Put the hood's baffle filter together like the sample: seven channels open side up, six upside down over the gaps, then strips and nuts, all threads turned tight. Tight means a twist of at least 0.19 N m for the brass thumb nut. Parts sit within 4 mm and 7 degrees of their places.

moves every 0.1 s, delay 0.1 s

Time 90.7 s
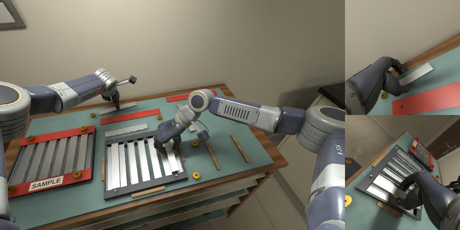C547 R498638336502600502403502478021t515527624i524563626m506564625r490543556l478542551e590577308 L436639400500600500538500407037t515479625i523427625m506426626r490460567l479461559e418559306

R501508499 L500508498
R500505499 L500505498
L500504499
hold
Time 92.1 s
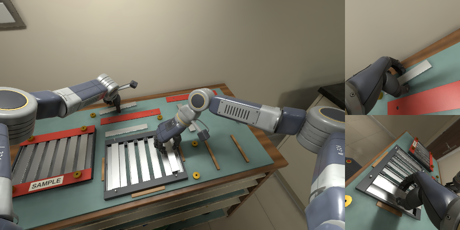C547 R498637336502600502403502478021t514527624i524563626m506564625r490543556l478542551e590577308 L436644400500600500538500407038t515480624i523427625m506427625r490460567l479461559e419562307

hold
hold
Lt500499500
hold
R500503498498501502500
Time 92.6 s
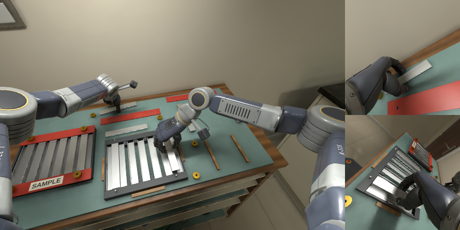C547 R498636336502600502403502478021t514527624i524563626m506564625r490543556l478542551e590577308 L436644400500600500538500407038t515480625i523427625m506427625r490460567l479461559e419562307

R500507498496501504500
R500506499497501504500
R500503499
R500502499500500500500e498499502
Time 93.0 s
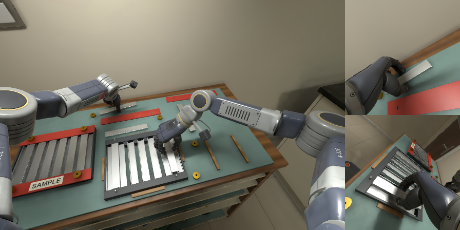C547 R498638335498600498402497479021t514527624i524563626m506564625r490543556l478542551e590580307 L436644400500600500538500407038t515480625i523427625m506427625r490460567l479461559e419562307

R500504499e498498502
R500506499
R500507499
hold
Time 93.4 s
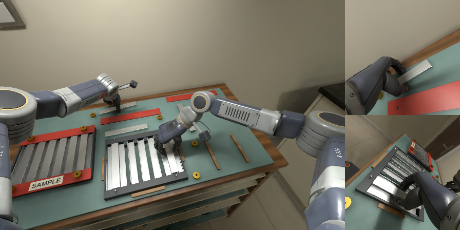C547 R498640335498600498402497479021t514527624i524563626m506564625r490543556l478542551e590580307 L436644400500600500538500407038t515480625i523427625m506427625r490460567l479461559e419562307

R500501499
hold
Lm501500500
Rt501509498i499495498m500496498 Lt500495500i500503501m500504500
Rt500503499i500498499m500499499 Li500504500m500505500
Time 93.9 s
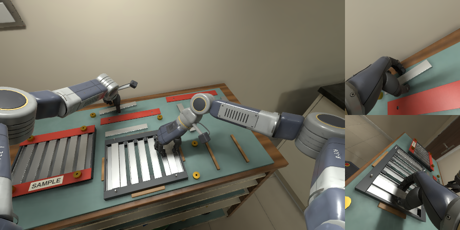C547 R498641335498600498402497479021t514527624i524563626m506564625r490543556l478542551e590581307 L436644400500600500538500407038t515480625i523428625m507427625r490460567l479461559e419562307

Rt500499500i500501500m500501500 Lt500494500i500505500m500505500
Rt500498500i500502500m500502500 Lt500495500i500506500m500505500
Rt500497500i500503500m500503500 Lt500495500i500505500m500505500
Rt500496500i500504500m500504500 Lt500494500i500506500m500505500
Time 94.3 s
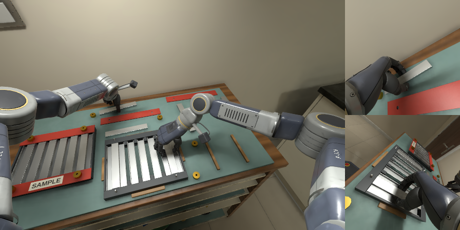C547 R498641335498600498402497479026t514524624i524565626m506566625r490543556l478542551e590581307 L436643400500600500538500407026t515474625i524433626m506434625r490460567l479461559e419562307

Rt501495500i500508500m500507500r500498504l500498503 Lt500499500i500506500m500501500
Rt501497500r500499504l500499503 Lt500496499i500501499m500502499
Rr500498507l501498505 Lt500492498i500502499m500503499r500500498l500500499
Rr500499504l501499503 Lt501487496i499504498m500505498r500500497l500500497
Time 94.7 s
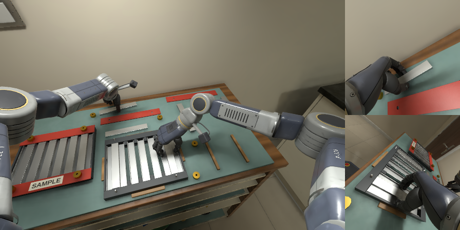C547 R498641335498600498402497479037t515520624i524572625m506572625r490542559l478541553e590581307 L436643400500600500538500407024t515474625i524436626m506436626r490460566l479461559e419562307

Rr500501503 Lt501486497i499505499m499506498r500500497
R500499499r500500502l500500502 Li499506499r500500497l501499497
R500497499i500502500r500500502 Lt501487497r500500497
R500494499l500500502 Lm500506498r500500497l501499498
